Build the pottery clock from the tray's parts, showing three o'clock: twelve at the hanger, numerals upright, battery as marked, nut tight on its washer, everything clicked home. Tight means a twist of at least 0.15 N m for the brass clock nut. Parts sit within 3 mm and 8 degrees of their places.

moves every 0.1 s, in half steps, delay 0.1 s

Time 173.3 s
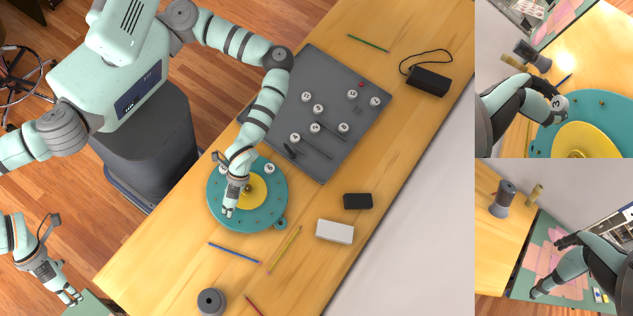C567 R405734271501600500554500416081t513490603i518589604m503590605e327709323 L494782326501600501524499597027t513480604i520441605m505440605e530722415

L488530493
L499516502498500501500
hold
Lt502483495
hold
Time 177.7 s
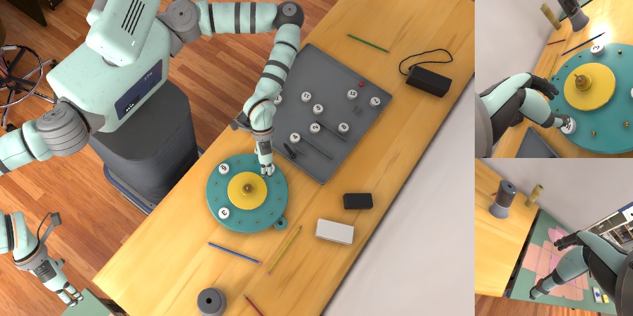C567 R405734271501600500554499416081t513490603i518589604m503590605e327710323 L527773364500600499461500592041t513488604i520434605m505434605e539712459

L585502597502446499500
L582512593500452500500
L577526589500460500500
L562542574502470499500
L546552554502478499500
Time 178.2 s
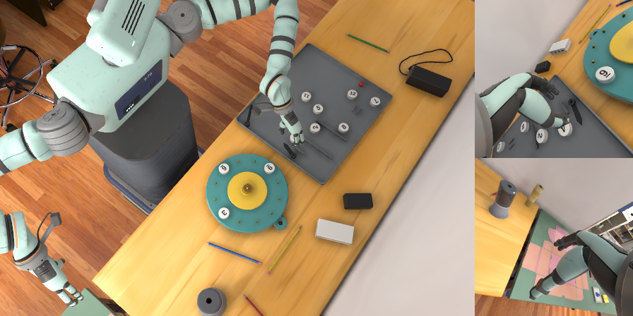C567 R405734271501600500554499416081t513490603i518589604m503590605e327710322 L549777389499600499425500567041t513488604i520434605m505434605e535710477

L525546530502488499500
L510530512
L501512504
hold
hold
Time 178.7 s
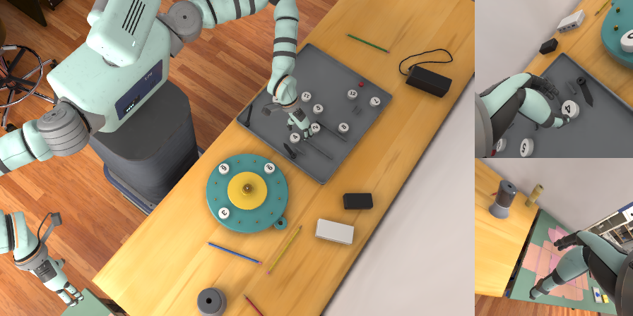C567 R405734271501600500554499416081t513490603i518589604m503590605e327710322 L554786395500600500421500561041t513488604i520434605m505434605e535713478

hold
hold
L498498499
hold
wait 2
L501500502499506498500
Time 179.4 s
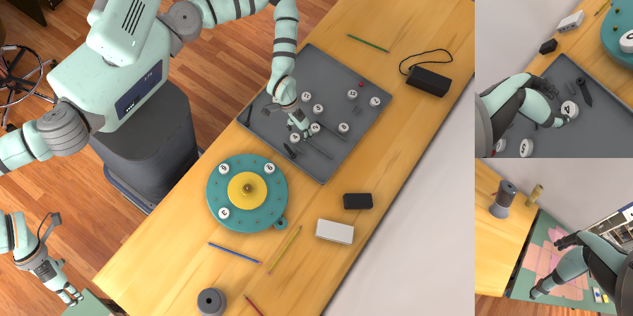C567 R405734271501600500554500416081t513490603i518589604m503590605e327710322 L553786394500600500421500561041t513488604i520434605m505434605e535714478

L501504502499514498500
L499518502500514500500
L499532502498508501500
L498530501498504501500
L498522501t500497500i500503500m500503500
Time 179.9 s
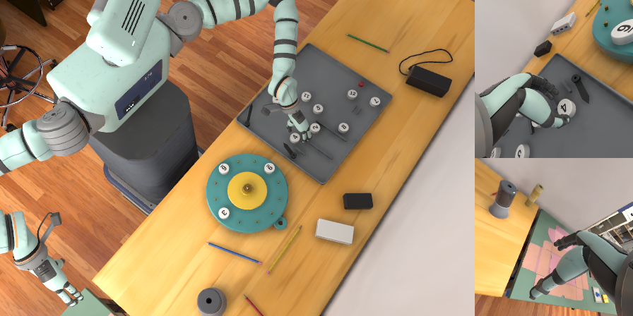C567 R405734271501600500554499416081t513490603i518589604m503590605e327710322 L554792394500600500426500568041t513488604i520434605m505434605e535717478

L499514502t500492500i500509500m500508500e503504489
L499506502t500498500i500501500m500501500e502500493
Lt500492499i499504499m500503499
Lt500497500i500505500m500504500
Lt500496500i500505500
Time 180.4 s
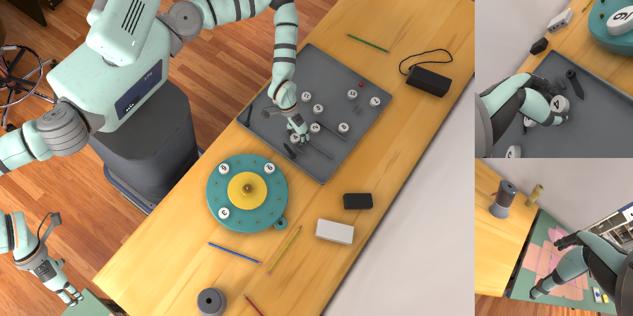C567 R405734271501600500554499416081t513490603i518589604m503590605e327710322 L554795394500600499426500568031t513482604i520439605m505438605e535717478

Li500501500m500501500
L498496501t501489498i499502499m500502499
L498482501t502481495i499506498m500505497
L498462501500502500500t502481494i499508498m500507497
L491436496500514500500t501481495i499511498m500510497
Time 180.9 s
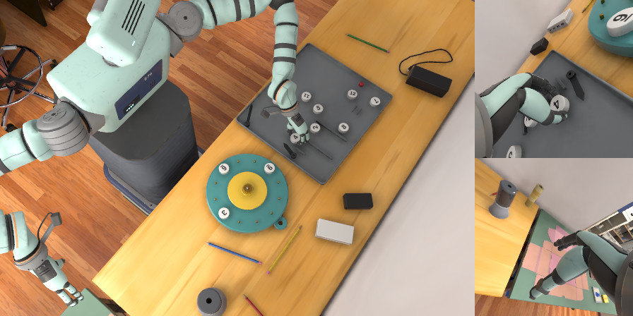C567 R405734271501600500554500416081t513490603i518589604m503590605e327710322 L553792394500600500427500568028t513480604i520440605m505439605e535715478

L482422488500528500500t501482495
L471436477500548500500
L460460468500568500500
L449480458500580500500
L440492450500586500500
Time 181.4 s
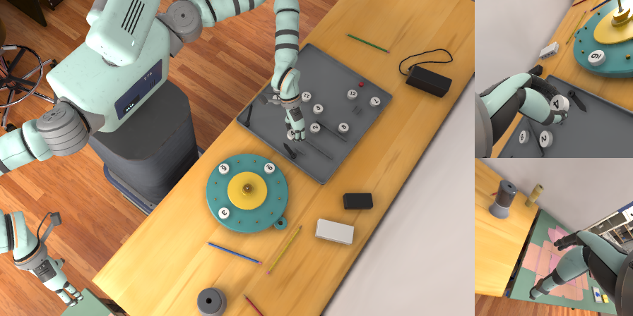C567 R405734271501600500554499416081t513490603i518589604m503590605e327710322 L546778388500600500462500593027t513480604i520440606m505440605e534708478

L433498446500588500500
L430498443500588500500
L430498443498588501500
L430498443498588501500
L430498443500588500500e510538402
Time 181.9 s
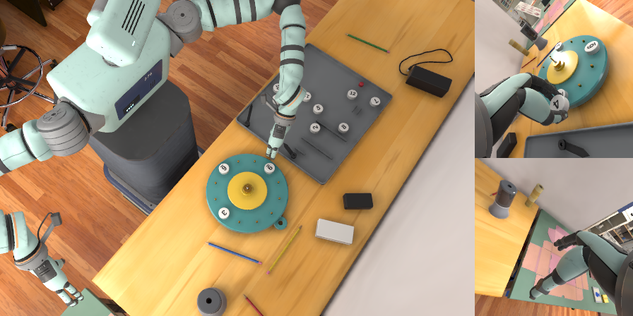C567 R405734271501600500554499416081t513490603i518589604m503590605e327710322 L528778373500600500543500590027t513480604i520440606m505440605e539715460

L431498445500588500500e503534391
L429496445500588500500e493530384
L431498445500588500500e482526376
L431496445498588501500e468520370
L431498445500586500500
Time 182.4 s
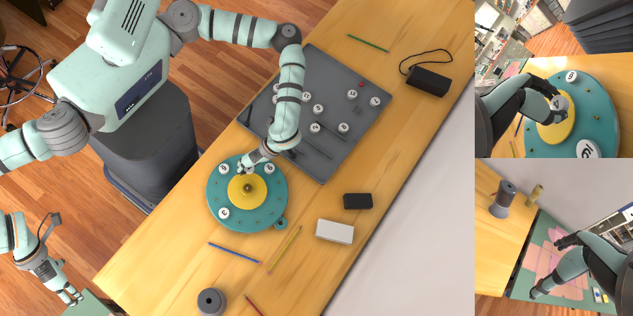C567 R405734271501600500554500416081t513490603i518589604m503590605e327710323 L509778357500600500596500527027t513480604i520440606m505440605e536722428

L431496446499586498500
L432496448499586498500e421518374
L440496455499584498500e410524386
L449502460499580498500e406516400
L461514471499566498500e415512424
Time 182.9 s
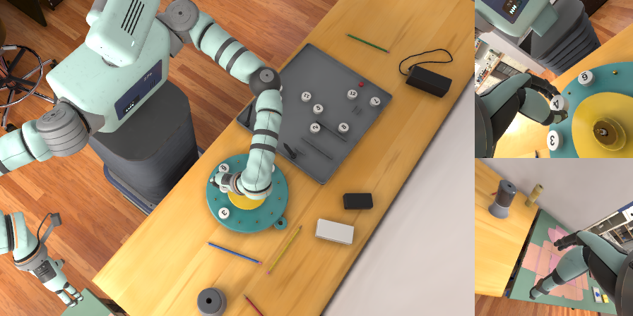C567 R405734271501600500554500416081t513490603i518589604m503590605e327710323 L491778342499600500586501448027t513480604i520440606m505440605e514726396

L474526482499548498500e430518449
L487528491498528499500
L494524500
L499512502499502498500
hold
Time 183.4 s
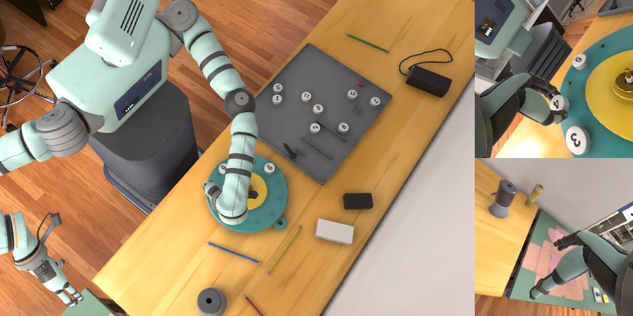C567 R405734271501600500554500416081t513490603i518589604m503590605e327710322 L486785337500600500565500424027t513480604i520440606m505440605e504731389

hold
hold
hold
hold
L500496506
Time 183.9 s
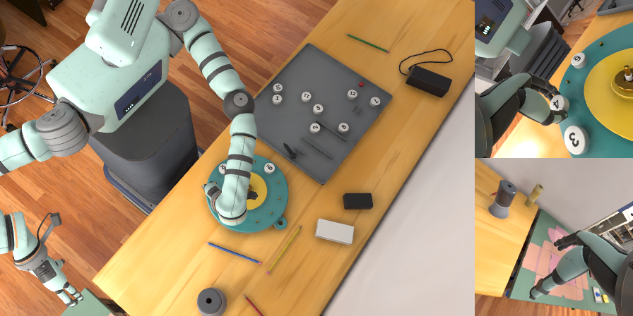C567 R405734271501600500554500416081t513490603i518589604m503590605e327710323 L486785337500600500565500424027t513480604i520440606m505440605e504730389

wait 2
L501498504
hold
Lt503477493i498513497m500511497
L499500504500502500500t504466485i497519493m499517493
L497502505t505462482i497521492m499519492
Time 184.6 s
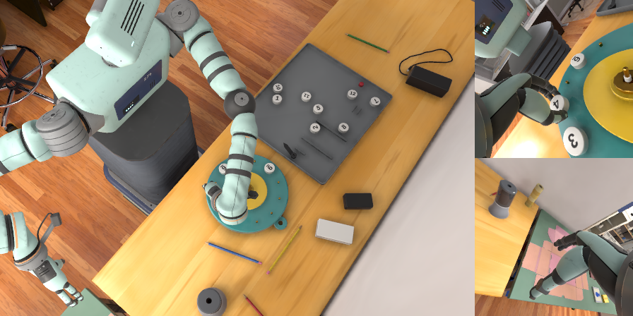C567 R405734271501600500554500416081t513490603i518589604m503590605e327710323 L487785338500600500565500424027t513480604i520441606m505440605e504731389

L497506505500502500500t505461481i497522492m499520492
L499508504
L501510502
L501510502
L499508504
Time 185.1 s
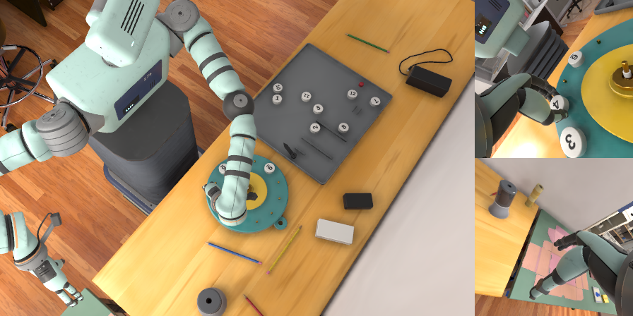C567 R405734271501600500554500416081t513490603i518589604m503590605e327710323 L486788338500600500564500423026t514479605i518441605m504442605e503733389

L499508504
L499512504
L499516504t502461480
L501516502
Lt503461480i499521493
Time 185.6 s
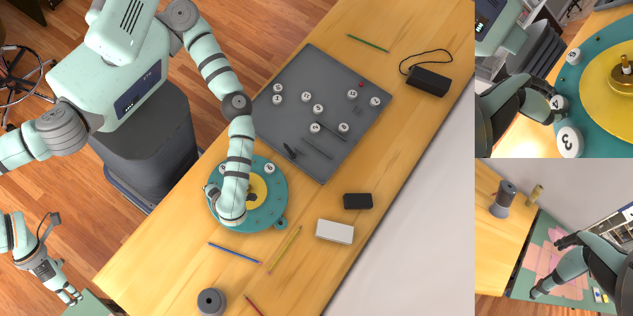C567 R404734272501600500554499416081t513490603i518589604m503590605e327709322 L486789338500600500564500423025t514479604i518441605m504442605e502734389

hold
hold
L501506504499510498500t503462481i499520493
L501498504499520498500
L501498504500524500500t502463483i498520494m501517493
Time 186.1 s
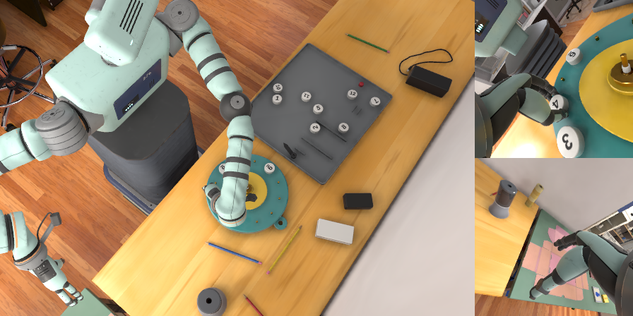C567 R405734271501600500554500416081t513490603i518589604m503590605e327709322 L486789338500600500560500420025t515479604i520441605m504442605e501733388

L502498506500522500500t501465484i498519494
L502498506499514498500
hold
hold
L499496504500500500500
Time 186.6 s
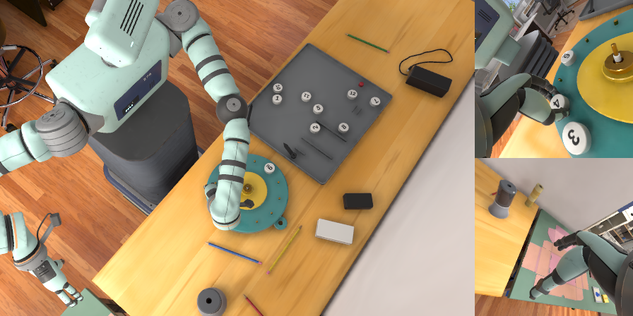C567 R404734271501600500554500416081t513490603i518589604m503590605e327710322 L486789337500600500550500414025t517479604i520441605m505442605e499733387

hold
hold
hold
L499496504
hold
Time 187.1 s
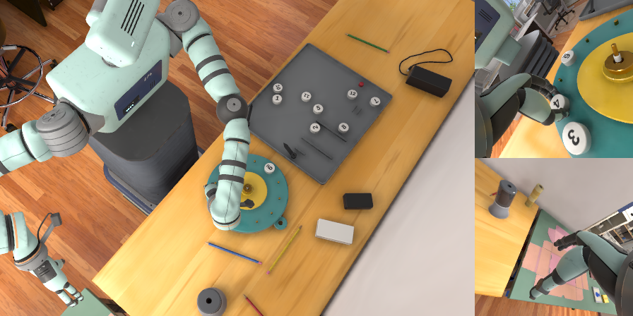C567 R405734271501600500554500416081t513490603i518589604m503590605e327710323 L486789337500600501551500414025t517479604i521441605m505442605e499733386

hold
hold
Lt499474490i498514496m499512495
Lt500492498i499504499m500504499
Lt500501500i500499500m500499500
Lt500501500i500499500m501498500
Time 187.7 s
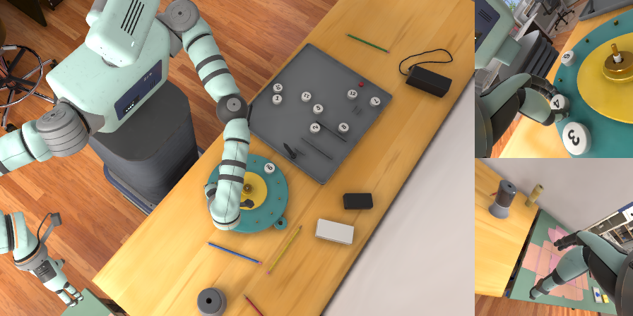C567 R405734271501600500554499416081t513490603i518589604m503590605e327710323 L486789338500600500551500414028t517481604i521440605m505441605e499733386

Lt500501500i500498500m500498500
Lt500501500i500498500m500498500
Lt499506500i500494500m500494500
Lt497507500
Lt497504500i499498500m500497500
Lt497501500
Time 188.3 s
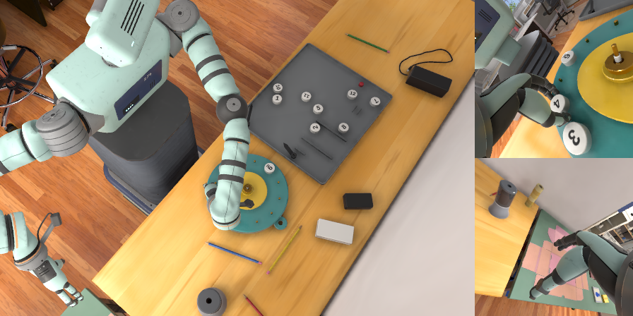C567 R405734271501600500554500416081t513490603i518589604m503590605e327710323 L486789338500600500550500414041t515488604i521434605m505434605e499733386

L499494504i499500500
L501480504
L505466509e514494506
L513464523498496501500e537504523
L513476525498494501500e536502523
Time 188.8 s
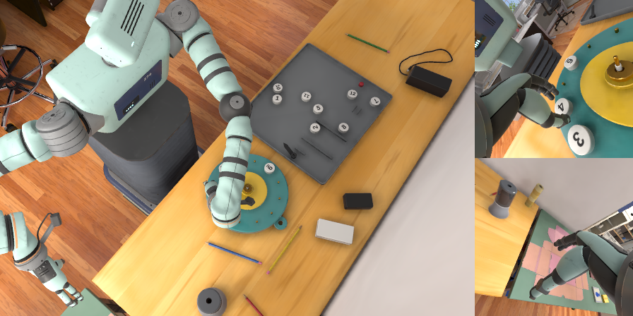C567 R405734271501600500554500416081t513490603i518589604m503590605e327710322 L488783340500600499552499415041t513488604i520434605m505434605e504732389

hold
hold
hold
hold
L511496516500494500500
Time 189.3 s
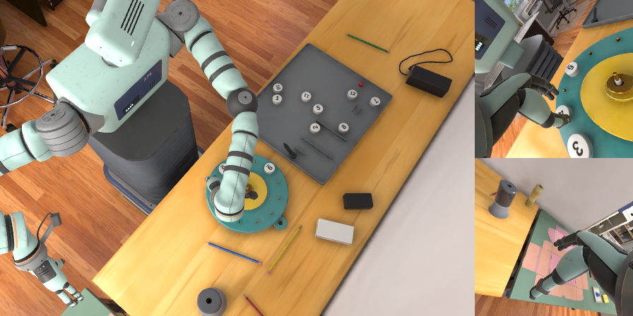C567 R404734271501600500554500416081t513490603i518589604m503590605e327710323 L488783341500600500553500415041t513488604i520434605m505434605e506732391

L523496531500488500500e539492527
L542498555500478500500
L561498577500466500500
L573496592500454500500
L580498600501444502500
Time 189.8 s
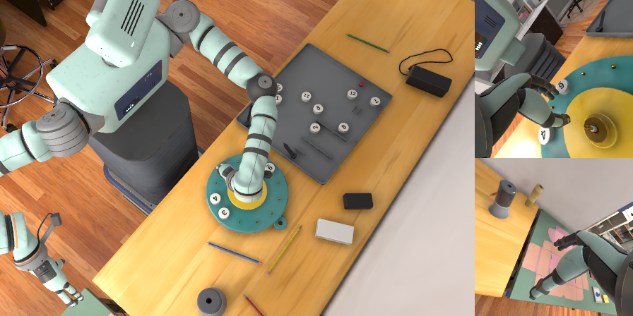C567 R405734271501600500554500416081t513490603i518589604m503590605e327710323 L501782356501600499573499432041t513488604i520434605m505434605e525732410

L581498604501438502500e566520639
L581498604502434501500e548518644
L583498604502434501500
L583498604500436500500
L582498602500436500500
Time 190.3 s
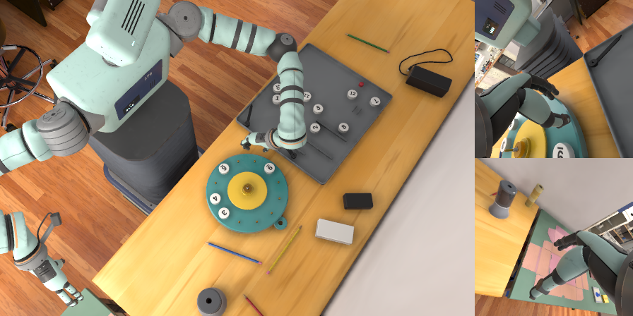C567 R405734271501600500554499416081t513490603i518589604m503590605e327710323 L524782384501600499599499486041t513488604i520434605m505434605e538735450

L582498602501436502500
L582498602501436502500
L580498602502436499500
L580498602502438499500
L580496602500438500500
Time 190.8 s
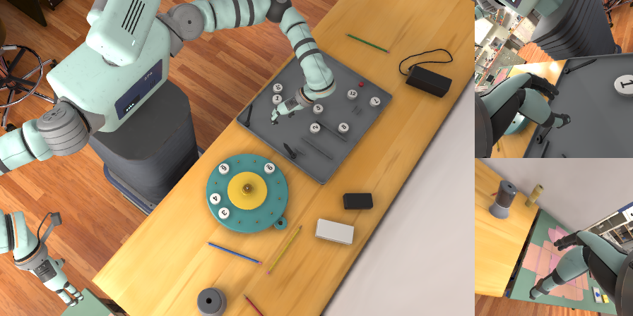C567 R405734271501600500554499416081t513490603i518589604m503590605e327710323 L549782415500600500586500551041t513488604i520434605m505434605e533728482

L579496598500444500500
L576498593500452500500
L563502576499462498500
L545506556501474498500
L524512533502486499500
